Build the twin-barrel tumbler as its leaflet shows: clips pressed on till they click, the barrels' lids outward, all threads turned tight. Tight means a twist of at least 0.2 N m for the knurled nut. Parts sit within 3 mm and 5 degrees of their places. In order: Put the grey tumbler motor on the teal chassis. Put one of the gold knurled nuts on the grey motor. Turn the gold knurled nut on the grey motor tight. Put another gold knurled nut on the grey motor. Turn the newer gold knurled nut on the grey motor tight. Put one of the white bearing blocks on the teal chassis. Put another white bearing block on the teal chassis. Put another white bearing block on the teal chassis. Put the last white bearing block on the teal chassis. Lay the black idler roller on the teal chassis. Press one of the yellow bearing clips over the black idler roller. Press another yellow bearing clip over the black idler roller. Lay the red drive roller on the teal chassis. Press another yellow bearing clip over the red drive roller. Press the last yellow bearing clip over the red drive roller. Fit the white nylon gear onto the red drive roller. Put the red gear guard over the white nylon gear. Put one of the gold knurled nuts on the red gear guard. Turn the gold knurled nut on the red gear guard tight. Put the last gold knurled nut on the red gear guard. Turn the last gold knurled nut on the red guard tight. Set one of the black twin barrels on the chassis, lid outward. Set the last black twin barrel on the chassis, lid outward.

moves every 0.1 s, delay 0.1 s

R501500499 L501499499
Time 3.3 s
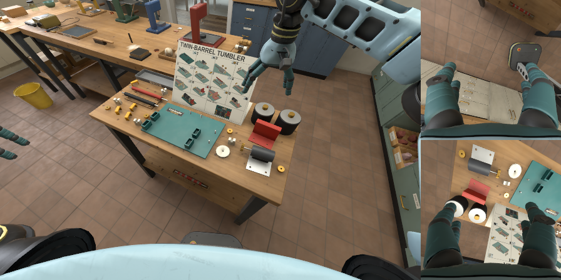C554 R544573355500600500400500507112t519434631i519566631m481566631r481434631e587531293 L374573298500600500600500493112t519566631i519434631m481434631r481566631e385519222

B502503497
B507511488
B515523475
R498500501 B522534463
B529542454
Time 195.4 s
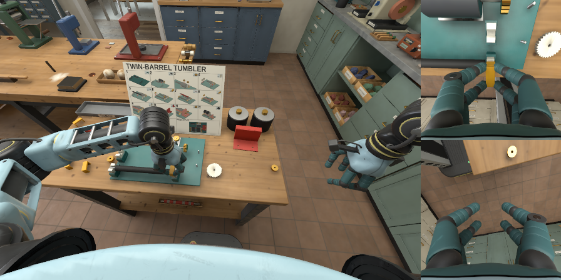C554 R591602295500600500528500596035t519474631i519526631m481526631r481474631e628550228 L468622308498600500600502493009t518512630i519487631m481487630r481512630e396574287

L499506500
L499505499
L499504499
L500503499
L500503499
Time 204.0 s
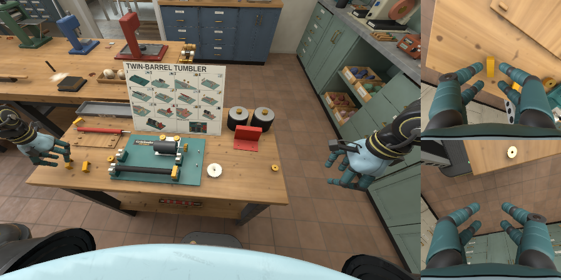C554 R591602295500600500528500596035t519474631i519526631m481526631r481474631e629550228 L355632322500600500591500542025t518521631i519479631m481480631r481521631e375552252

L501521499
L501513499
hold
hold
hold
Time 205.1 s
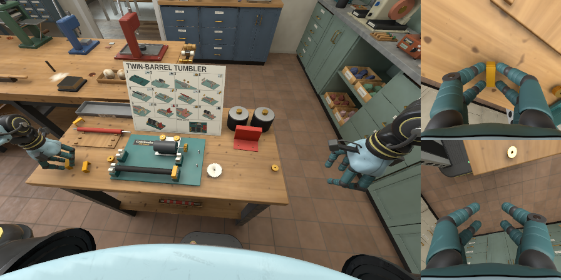C554 R591602295500600500528500596035t519474631i519526631m481526631r481474631e629550228 L355639322500600500591500543015t518515631i519484631m481484631r481516631e375555254

Lt500499500i500502499m500501500r500500501
Lt500488494i500519491m500517492r500483492
Lt500477487i500535478m500533480r500467480
Lt500470480i500543466m500542468r500458468
Lt500471482m500541469r500460470
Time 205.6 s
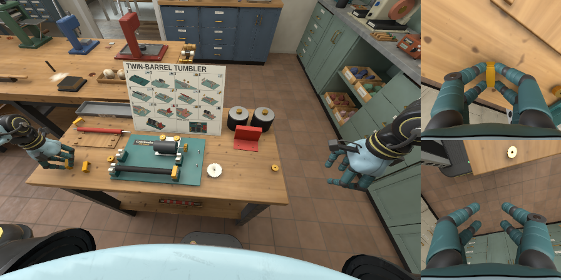C554 R591602295500600500528500596035t519474631i519526631m481526631r481474631e629550228 L355639322500600500591500543009t518512630i519486631m481487630r481513630e375555254

L501492499t500472483
L501484499
L500472499
L500464499
L500464499
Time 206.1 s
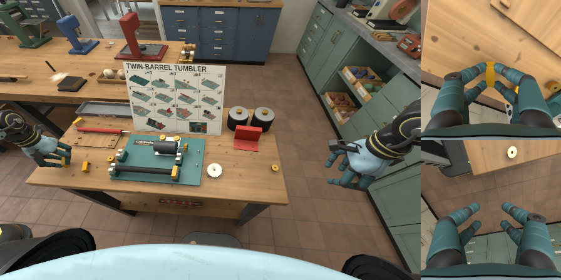C554 R591602295500600500528500596035t519474631i519526631m481526631r481474631e629550228 L355633322500600500590500543009t518511630i519486631m481487630r481512630e375553253

L500471498
L501482499
hold
hold
L500499499
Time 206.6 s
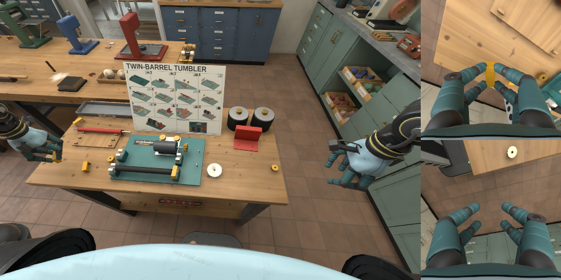C554 R591602295500600500528500596035t519474631i519526631m481526631r481474631e629550229 L355624322500600500591500543009t518511630i519486631m481487630r481512630e374550251

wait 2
L505494498500502500500
L512487496500504500500
L525479494500508501500
L537476491500512501500
L550478488500514501500
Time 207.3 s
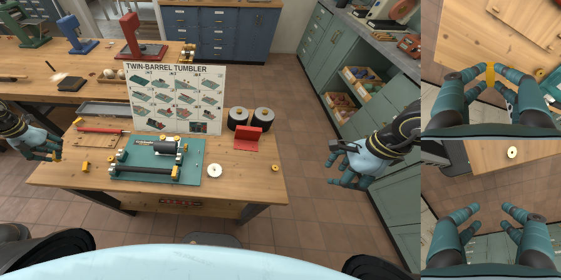C554 R591602295500600500528500596035t519474631i519526631m481526631r481474631e629550228 L358621322500600500592500539009t518511630i519486631m481487630r481512630e374548248

L558484486500516500500t500473484i500543466m500541468
L564489485499516500500e500493487
L565493485499517500500e500497492
L566495485499517500500e500500497
L565497485499517499500e500502502
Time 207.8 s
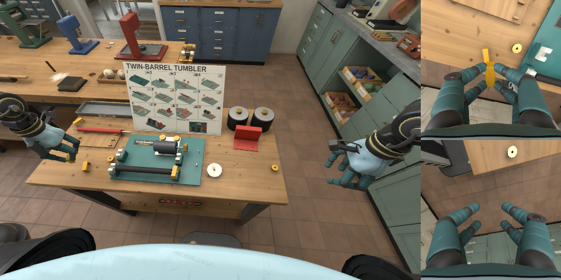C554 R591602295500600500528500596035t519474631i519526631m481526631r481474631e629550229 L381614317498600500598502517009t518511630i519486631m481487630r481512630e374544242

L562504485499517499500
L555511487499516499500
L539517490500512500500
L524518494
L510513497
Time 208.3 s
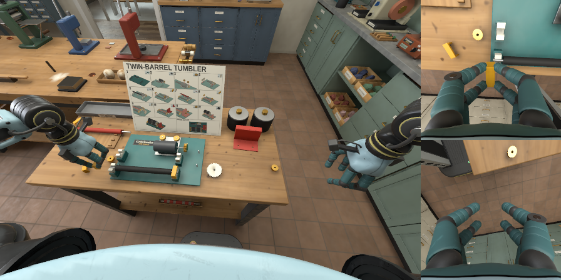C554 R591602295500600500528500596035t519474631i519526631m481526631r481474631e629550229 L405617312497600500600503494009t518511630i519486631m481487630r481512630e374545244

L504507498500501499500
hold
hold
L500499499
hold
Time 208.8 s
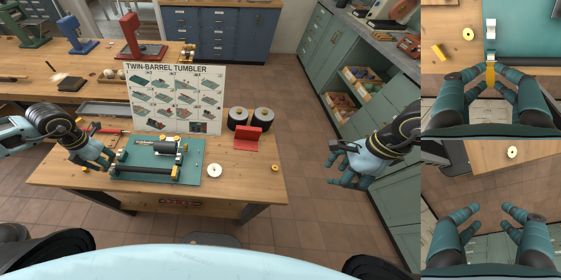C554 R591602295500600500528500596035t519474631i519526631m481526631r481474631e629550229 L408620311498600500600502492009t518511630i519486631m481487630r481512630e374546246

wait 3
L500502502
L500504504
L501505506500500501500
L501505506t500474485i500543465
L500506505
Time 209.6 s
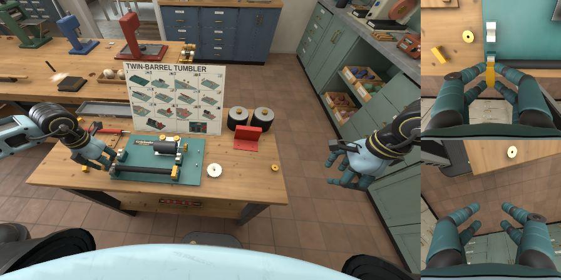C554 R591602295500600500528500596035t519474631i519526631m481526631r481474631e629550229 L408621313497600500600503492009t518511630i519486631m481487630r481512630e374547247

L500506502
L500505500
L500504499
L500504499
L500504499
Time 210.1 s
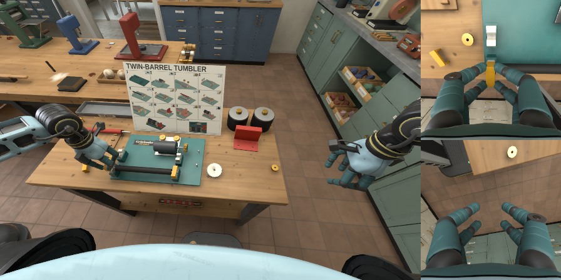C554 R591602295500600500528500596035t519474631i519526631m481526631r481474631e629550229 L408624314497600500600503492009t518511630i519487631m481487630r481512630e374549249

L500504499
L500504499
L500505499
L500506499
hold
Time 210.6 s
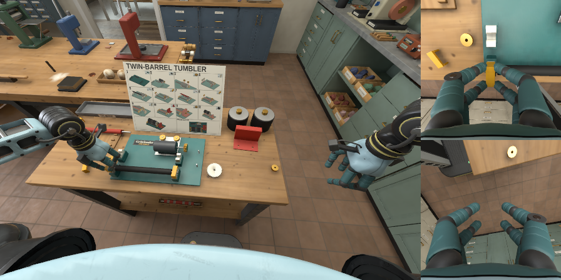C554 R591602295500600500528500596035t519474631i519526631m481526631r481474631e629550229 L408626314497600500600503492009t518511630i519487631m481487630r481512630e374549249

hold
hold
L500500499
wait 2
L500503499
L500506499
L500509499
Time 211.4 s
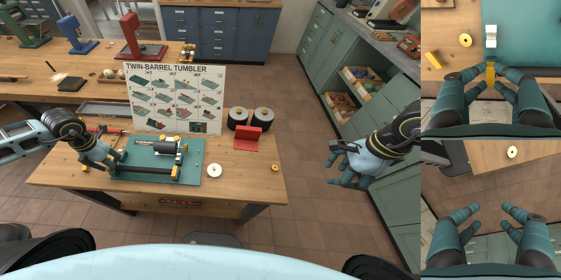C554 R591602295500600500528500596035t519474631i519526631m481526631r481474631e629550229 L408627314497600500600503492009t518511630i519487631m481487630r481512630e374550250

L500510499
L500510499
L500511499
L500511499
Lt500472482i500542467m500540469
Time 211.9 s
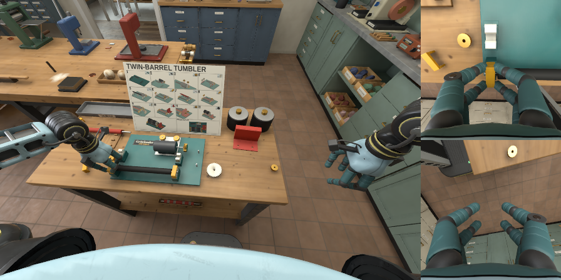C554 R591602295500600500528500596035t519474631i519526631m481526631r481474631e628550229 L408630315496600501600504492009t518511630i519487631m481487630r481512630e374551251

hold
hold
L499505499
L499500499
L499497499
L499496499
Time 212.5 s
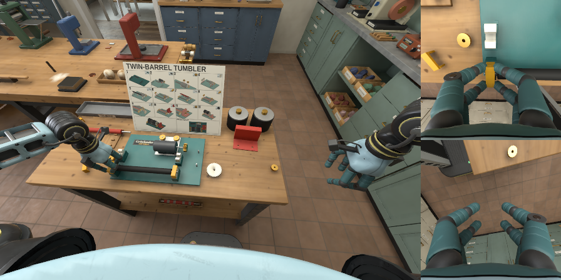C554 R591602295500600500528500596035t519474631i519526631m481526631r481474631e628550229 L408629314496600500600504492009t518511629i519486631m481487630r481512629e374550251

L500496499
L500496499
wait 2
L500497499
L500499499t500479488i500535478m500533479r500468480
Lt500492497i500513495m500512495r500488495
Lt500501500i500499500m500499500r500501500
Lt500502500i500498500m500498500r500502500
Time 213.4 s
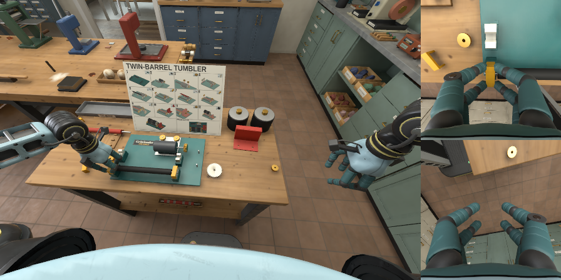C554 R591602295500600500528500596035t519474631i519526631m481526631r481474631e629550228 L408629314497600500600503492010t518512629i519486631m481487630r481512630e374550250

hold
hold
L500498499
L500491499r500499499
L500483499t500499499
L500477499
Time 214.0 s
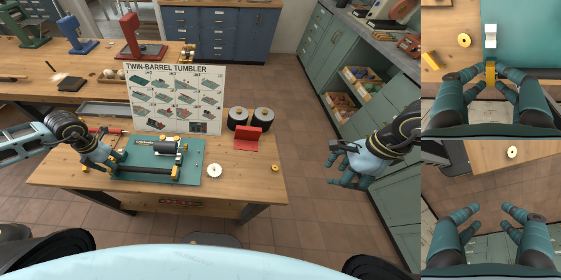C554 R591602295500600500528500596035t519474631i519526631m481526631r481474631e629550228 L408628314497600500600503492015t518515630i519484631m481484631r481515630e374550250

L500476499t500500501i500499500
L500482499t500502501m500499500r500502501
Lt500503502
Lm500498501r500503502
Lt500502501r500502501
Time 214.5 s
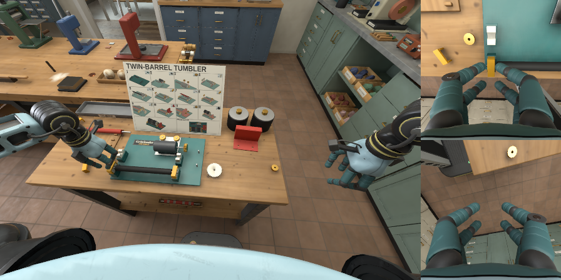C554 R591602295500600500528500596035t519474631i519526631m481526631r481474631e629550229 L408620314497600500600503492016t518515630i519483631m481484630r481515630e374548248

hold
Lr500501500
B501504500
B503515500
B505530501
B508543502
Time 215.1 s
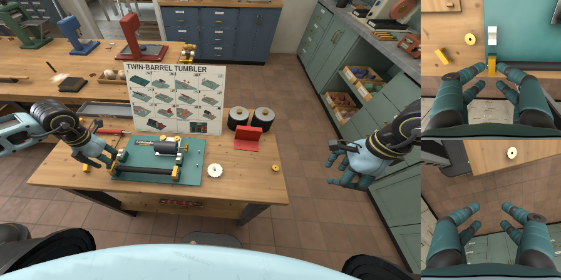C554 R590602295499600500528500596035t519474631i519526631m481526631r481474631e627550229 L407620314496600500600504492018t518517631i519483631m481482631r481517631e372548249

B509551502
B509551501
B508544501
B506532501
B503516501
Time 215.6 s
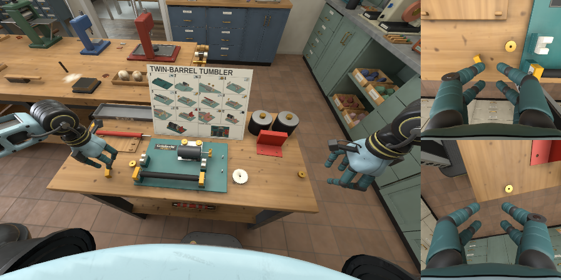C554 R591601295501600500528500596035t519474631i519526631m481526631r481474631e631550228 L409621314497600500600503492018t518517631i519483631m481482631r481518631e376548248

hold
hold
hold
hold
hold
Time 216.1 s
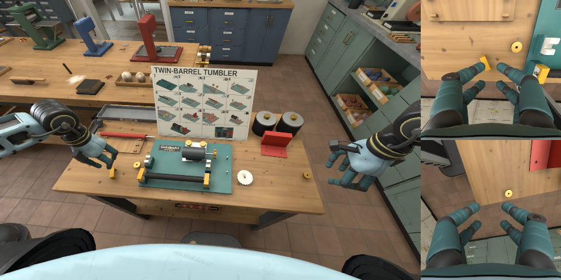C554 R591602295500600500528500596035t519474631i519526631m481526631r481474631e627550229 L408620314496600500600504492018t518517631i519483631m481482631r481518631e373548248

hold
hold
hold
L499496504500493500500t500501500i500499500
L496493511501485500500t500502500i500498500m500499500r500502500
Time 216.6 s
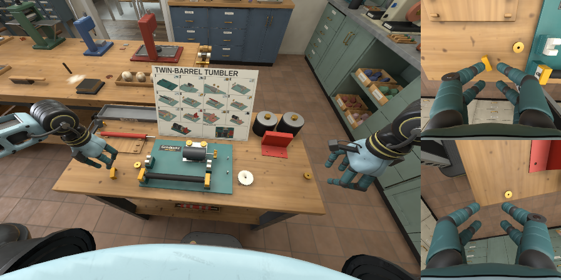C554 R591602295500600500528500596035t519474631i519526631m481526631r481474631e629550229 L408620314497600500600503492018t518517631i519483631m481482631r481518631e374548248

L492490521501474499500
L488489529501466499500t500502500i500498500m500498500r500502500
L486492536501461499500
L485495541501460499500t500502500i500498500m500498500r500502500
L484499543501460500500
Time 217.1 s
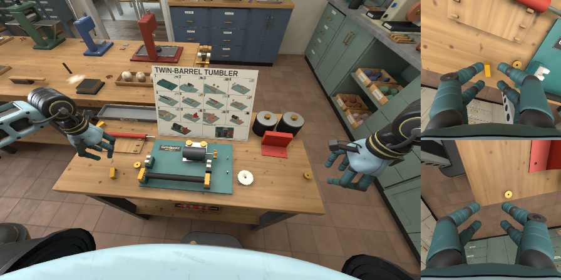C554 R591602295500600500528500596035t519474631i519526631m481526631r481474631e629550229 L405617323498600500596502528023t518520631i519481631m481481631r481519631e375552254

L483500544501460500500t500502500i500498500m500498500r500502500
L483502543501459500500
L484503543502459500500t500502500i500498500m500497500r500502500
L485504542502459500500i500498500
L485506541501460500500t500502500i500498500r500502500
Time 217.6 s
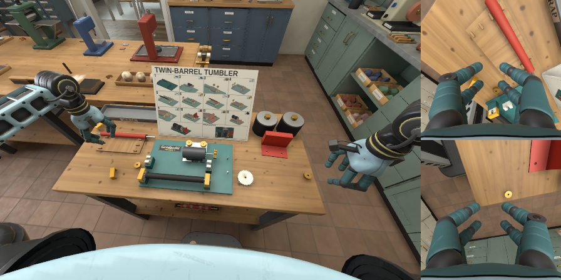C554 R591602295500600500528500596035t519474631i519526631m481526631r481474631e629550228 L398617341500600499564501577028t518522631i519478631m481478631r481522631e379560267

L485513539501460500500
L487521536501463501500
L490525526501472501500
L494524515501483501500
L497516506
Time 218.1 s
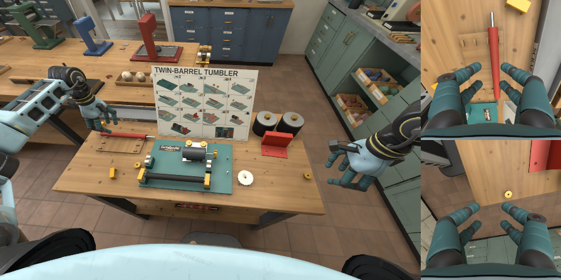C554 R591602295500600500528500596035t519474631i519526631m481526631r481474631e629550228 L392623357501600499514501599031t518524631i519477631m481477631r481524631e389566281

hold
hold
L500500499501500501500
L500500499
hold
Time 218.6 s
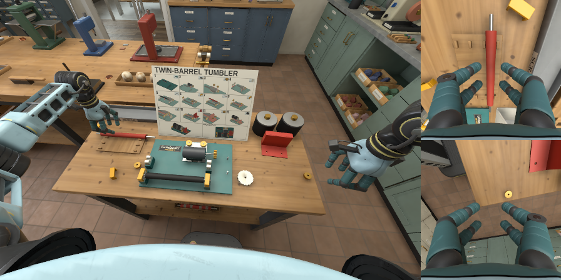C554 R591602295500600500528500596035t519474631i519526631m481526631r481474631e629550228 L391628359500600500508500600031t518524631i519476631m481477631r481524631e390568283

hold
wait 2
L500507498
L500515498
L499522498
L499525499
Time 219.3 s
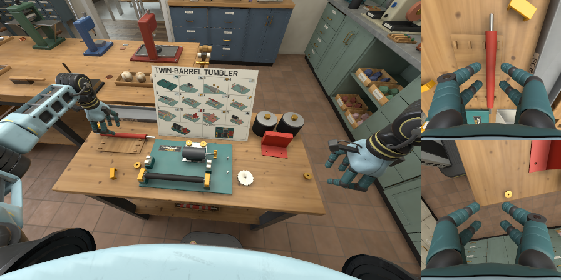C554 R591602295500600500528500596035t519474631i519526631m481526631r481474631e629550228 L391630359500600500508500600031t518524631i519476631m481477631r481524631e390569282

L500524499
L500522499
L500514499
hold
hold
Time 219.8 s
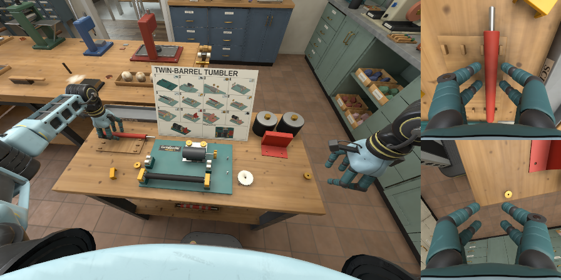C554 R591602295500600500528500596035t519474631i519526631m481526631r481474631e629550228 L391639359500600500508500600031t518524631i519476631m481477631r481524631e392572283

hold
hold
Lt500495500i500506500m500506500r500495500
hold
Lt500495500m500506500r500495500
Lt500495500i500506500m500506500r500495500
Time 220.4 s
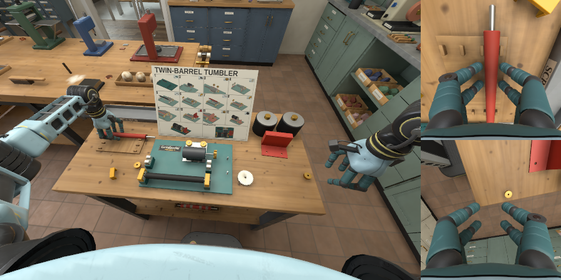C554 R591602295500600500528500596035t519474631i519526631m481526631r481474631e629550228 L391640359500600500508500600024t518521631i519480631m481480632r481521631e392572283

Lt500495500i500506500m500506500r500495500
Lt500499500i500501500m500501500r500498500
Lt500494497i500509496m500510496r500491496
Lt500488494i500519491m500519491r500482492
Lt500483492i500525487m500526487r500476488
Lt500484494i500524488
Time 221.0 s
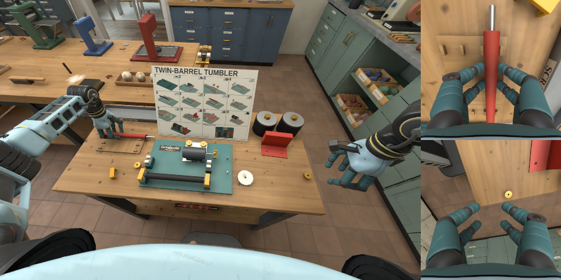C554 R591602295500600500528500596035t519474631i519526631m481526631r481474631e629550228 L391640359500600500508500600017t518517631i519484631m481484631r481517631e392572283

L500495499t500485494m500524488
L500488499r500477490
L500477499
L501466499
L500462498
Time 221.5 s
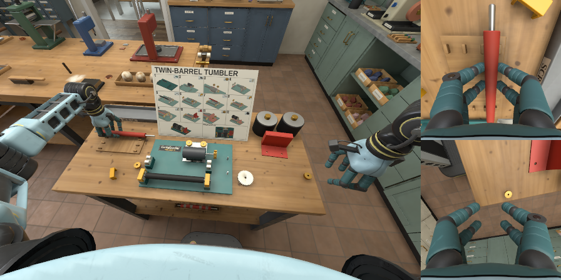C554 R591602295500600500528500596035t519474631i519526631m481526631r481474631e629550228 L391636359500600500508500600016t518516630i519485631m481484631r481516631e391571283

L501465498
L500476498
L500486499
hold
hold
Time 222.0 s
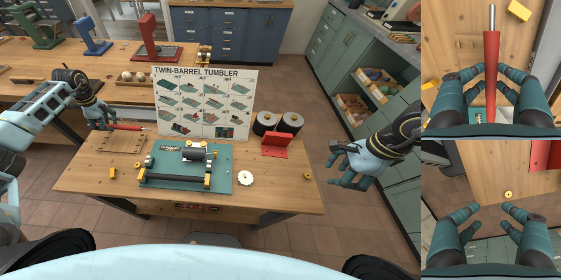C554 R591602295500600500528500596035t519474631i519526631m481526631r481474631e629550228 L390625359500600500508500600016t518516630i519485631m481484631r481516631e389567282

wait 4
L501498499
hold
hold
L506494495
L513490492
L525483486500500499500
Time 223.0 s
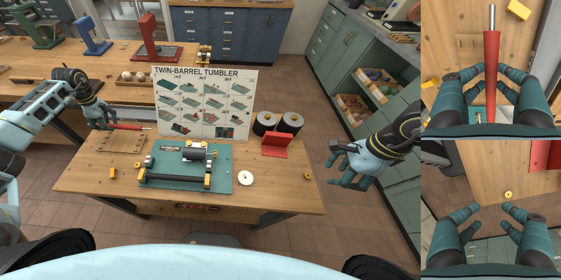C554 R591602295500600500528500596035t519474631i519526631m481526631r481474631e629550228 L392624358500600500508500600016t518516630i519485631m481484631r481516631e389567282

L536480480
L548483475
L554488471
L559494469e495498493
L560497469
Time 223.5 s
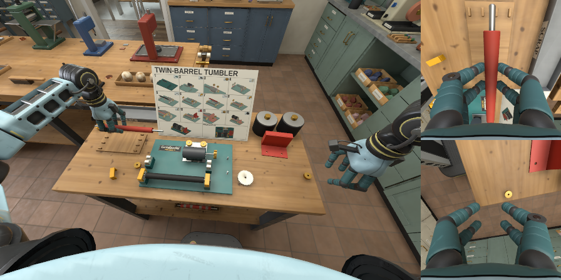C554 R591602295500600500528500596035t519474631i519526631m481526631r481474631e629550228 L409618350500600501508499600016t518516630i519485631m481484631r481516631e385565277

L560499469499500498500
L560499469
L560499468
L560499468
L560500468
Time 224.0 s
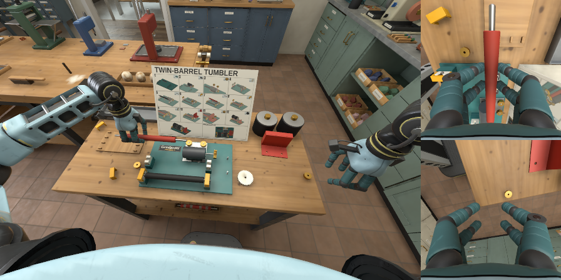C554 R591602295500600500528500596035t519474631i519526631m481526631r481474631e629550228 L434618338500600501508499600016t518516630i519485631m481484631r481516631e386566277

L560501469
L557506470500500498500
L550511474
L536516481
L521517488
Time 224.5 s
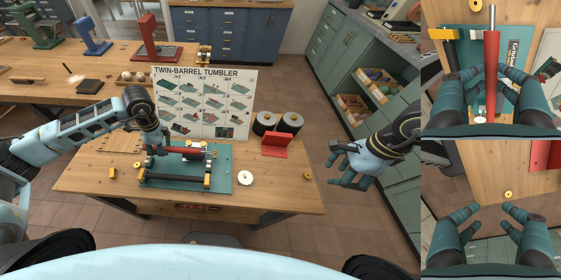C554 R591602295500600500528500596035t519474631i519526631m481526631r481474631e628550228 L457620326501600501507499600016t518516630i519485631m481484631r481516631e392572283

L509513494
L502506497
hold
hold
hold
hold
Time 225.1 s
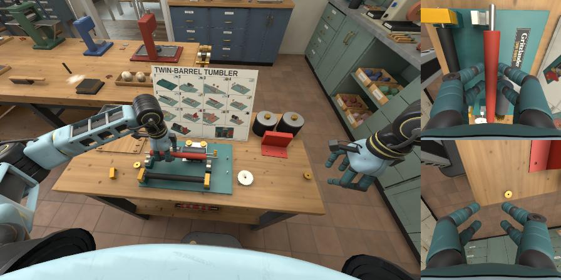C554 R591602295500600500528500596035t519474631i519526631m481526631r481474631e628550228 L461624324502600501508499600016t518516630i519485631m481484631r481516631e394575284

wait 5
L499499499
Lt500486495m500525488r500477489
hold
L499499499
hold
hold
L498502496
L498504492
L497506489
L497506489
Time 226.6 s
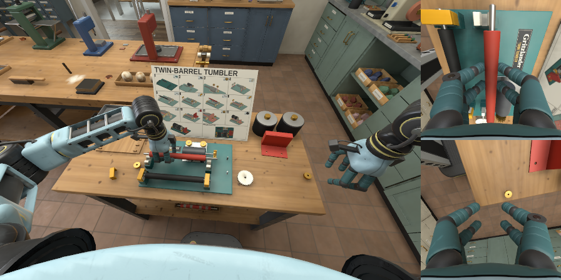C554 R591602295500600500528500596035t519474631i519526631m481526631r481474631e628550228 L460626323502600501508499600016t518517630i519485631m481484631r481516631e394575284

L498506492
L498506495
L499505498
L499504499
L500503499
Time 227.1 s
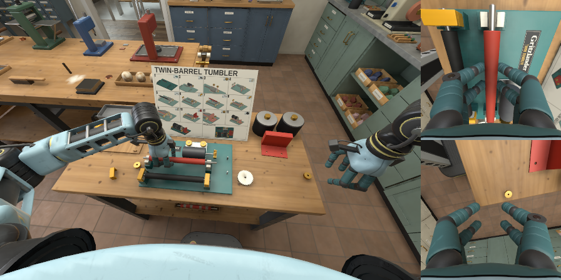C554 R591602295500600500528500596035t519474631i519526631m481526631r481474631e628550228 L460628320502600501508499600016t518517630i519485631m481484631r481516631e392576282

L500503499
L500503499
L499504499
L499506499
L499509499
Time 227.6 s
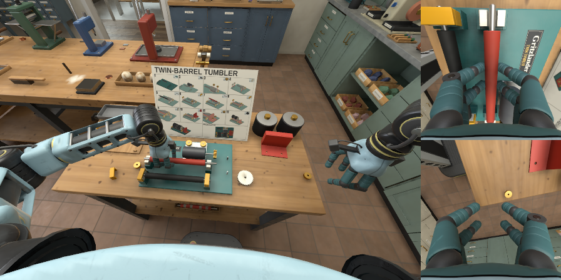C554 R591602295500600500528500596035t519474631i519526631m481526631r481474631e628550228 L460630320502600501508499600016t518517630i519485631m481484631r481516631e393576282

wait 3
L500501499t500489496i500518492m500519491r500482492
Lt500496499i500506498m500507498r500494498
Lt500501500i500499500m500499500r500501500
Lt500503500i500497500m500497500r500503500
hold
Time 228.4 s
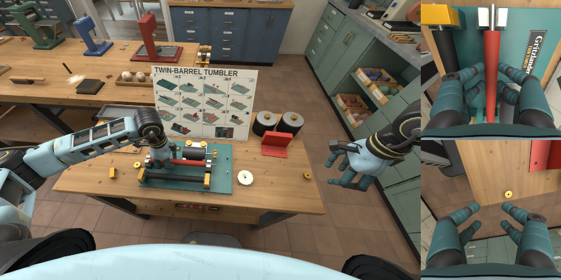C554 R591602295500600500528500596035t519474631i519526631m481526631r481474631e628550228 L460632321502600501508499600019t518518631i519483631m481483631r481518631e393577282

hold
L499499499t500501500i500499500m500499500r500501500
L499494499i500498500m500497500
L499489499m500498500r500501500
L500481499i500498500
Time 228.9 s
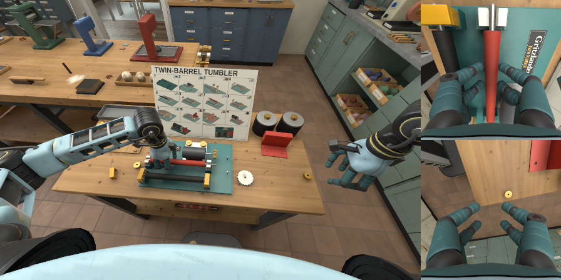C554 R591602295500600500528500596035t519474631i519526631m481526631r481474631e628550228 L460632320502600501508499600023t518520630i519481631m481480631r481520631e393577281

L500477499
L500477499
L499481499t500501501
L499488499
hold
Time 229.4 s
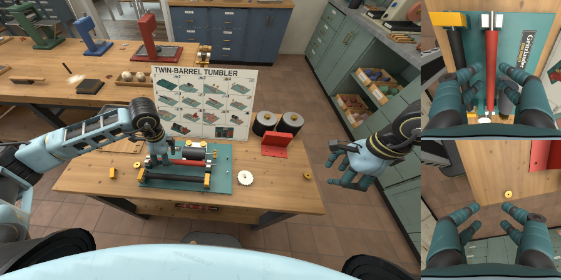C554 R591602295500600500528500596035t519474631i519526631m481526631r481474631e628550228 L460623320502600501507499600026t518521631i519479631m481479631r481521631e392575282

hold
hold
L493496498500506500500
L485492497500512501500
L470489494500522501500
L456489492500529501500
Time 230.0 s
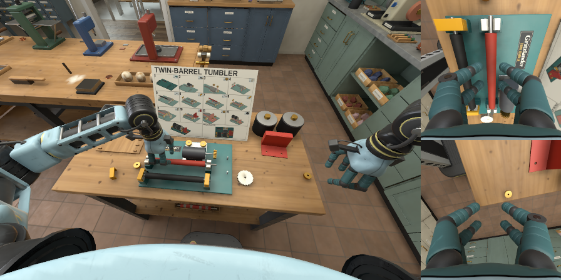C554 R591602295500600500528500596035t519474631i519526631m481526631r481474631e628550228 L458622320502600501513499599026t518521631i519479631m481479631r481521631e391573281

L444492490500534501500
L438496489500535500500t500499500
L435499488500536501500
L434499488500537501500
L434499488501538501500
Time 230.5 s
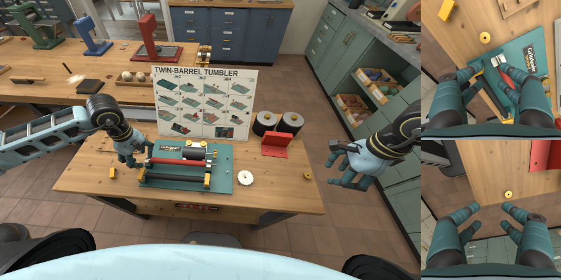C554 R591602295500600500528500596035t519474631i519526631m481526631r481474631e629550228 L436619317501600500556499583026t518521631i519479631m481479631r481521631e379561265

L435501489500538501500
L440508489500537501500
L447515490500533501500
L463520493500524501500
L478520496500514501500
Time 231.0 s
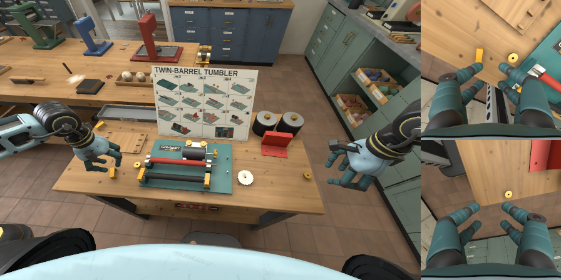C554 R591602295500600500528500596035t519474631i519526631m481526631r481474631e629550229 L410621312501600500591499542025t518520631i519479631m481479631r481521631e374547248

L491514498
hold
hold
hold
hold
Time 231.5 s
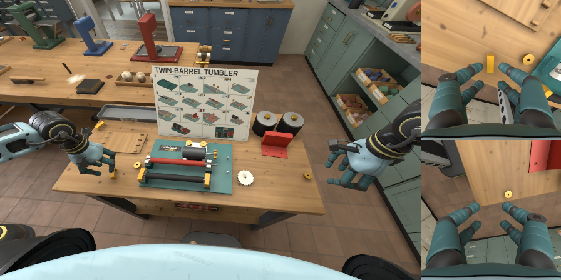C554 R591602295500600500528500596035t519474631i519526631m481526631r481474631e629550228 L405627311500600500595500531025t518520631i519479631m481479631r481521631e374546246

hold
hold
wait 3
L500507499
L499515500501501500500
L499523500
